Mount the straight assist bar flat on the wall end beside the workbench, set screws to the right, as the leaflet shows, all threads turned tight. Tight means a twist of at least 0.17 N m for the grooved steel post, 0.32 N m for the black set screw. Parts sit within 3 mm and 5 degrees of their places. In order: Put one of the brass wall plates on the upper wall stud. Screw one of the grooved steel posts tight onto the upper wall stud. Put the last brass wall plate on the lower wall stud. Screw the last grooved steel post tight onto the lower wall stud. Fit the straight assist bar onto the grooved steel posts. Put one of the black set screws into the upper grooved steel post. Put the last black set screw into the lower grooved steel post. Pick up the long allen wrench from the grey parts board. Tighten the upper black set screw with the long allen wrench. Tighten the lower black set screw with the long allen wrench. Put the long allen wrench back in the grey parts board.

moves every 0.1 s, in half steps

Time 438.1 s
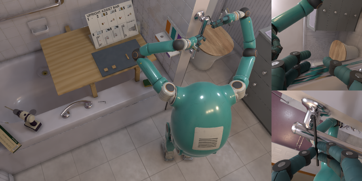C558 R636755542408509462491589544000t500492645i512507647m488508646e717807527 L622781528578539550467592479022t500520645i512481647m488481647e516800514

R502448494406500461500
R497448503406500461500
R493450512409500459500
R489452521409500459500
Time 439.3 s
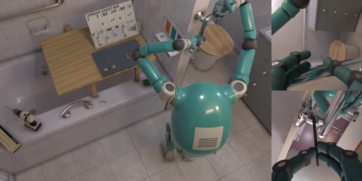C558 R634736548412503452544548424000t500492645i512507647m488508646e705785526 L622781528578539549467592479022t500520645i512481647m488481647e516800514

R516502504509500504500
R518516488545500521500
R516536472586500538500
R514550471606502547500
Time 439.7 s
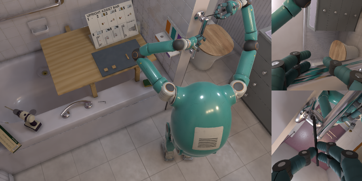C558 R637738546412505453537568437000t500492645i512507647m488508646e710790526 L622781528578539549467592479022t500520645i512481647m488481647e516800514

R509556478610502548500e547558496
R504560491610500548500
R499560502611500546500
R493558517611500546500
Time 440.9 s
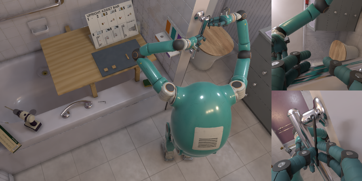C558 R635763550406505467471538588000t500492645i512507647m488508646e712819530 L622781528578539550467592479022t500520645i512481647m488481647e516800514

R496500500
R492502499
R490502498
R492502499
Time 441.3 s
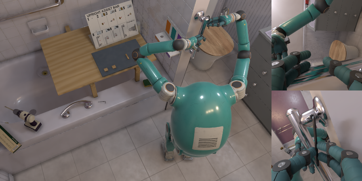C558 R633763550406505467471538588000t500492645i512507647m488508646e711819531 L622781528578539550467592479022t500520645i512481647m488481647e516800514

R497500497496500498500
R499498493493500497500
R499498493489500495500
R500498496487500495500 Lm500499500
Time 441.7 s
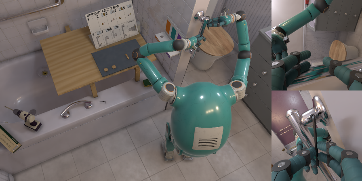C558 R633763548406505467472544585000t500492645i512507646m488508646e712819530 L622781528578539550467592479022t500520645i512481647m488481647e516800514

R500496496487500495500
R500496496489500495500
R501498498493500497500
hold
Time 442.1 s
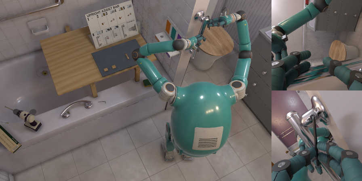C558 R633762547406505467474551582000t500492645i512507647m488508646e713818530 L622781528578539550467592479022t500520645i512481647m488481647e516800514

hold
R506486485462500482500
R512472470423500466500
R513460469409500459500e527444481
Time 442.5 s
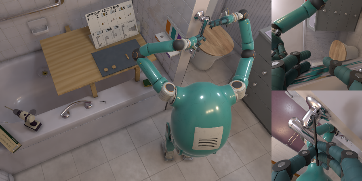C558 R635759544407507465481574565000t500492645i512507647m488508646e716813528 L622781528578539550467592479022t500520645i512481647m488481647e516800514

R509456478407500459500e517436485
R505450487407500459500e504436486
R502448494406500461500 Lm500499500
R498448504409500459500
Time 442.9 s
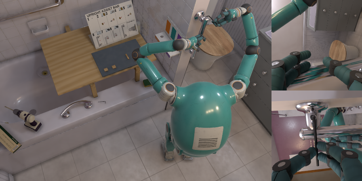C558 R636748541409509459509600502000t500492645i512507647m488508646e717800526 L622781528578539550467592479022t500520645i512481647m488481646e516800514

R493450512409500459500
R489454521406500461500
R488458528410500462500
R488468528425500466500
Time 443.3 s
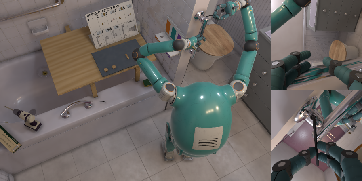C558 R634737545412505453538566435000t500492645i512507647m488508646e710789526 L622781528578539550467592479022t500520645i512481647m488481646e516800514

R488480523444500474500
R495490513469500487500
hold
R503500503
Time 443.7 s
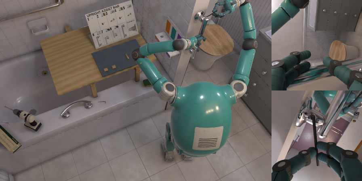C558 R633736547412504452544549424000t500492645i512507647m488508646e706785526 L622781528578539549467592479022t500520645i512481647m488481646e516800514

R507500505
R511500505
R514502502507502503500
R516518487544502519500
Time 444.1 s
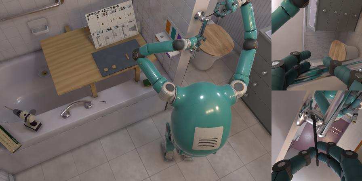C558 R636736547412504453542554427000t500492645i512507647m488508646e706785526 L622781528578539549467592479022t500520645i512481647m488481646e516800514

R515536474586500538500
R514548471606500547500
R509556478610500548500e548560494 Lm500500501
R504560491611500546500e532562501
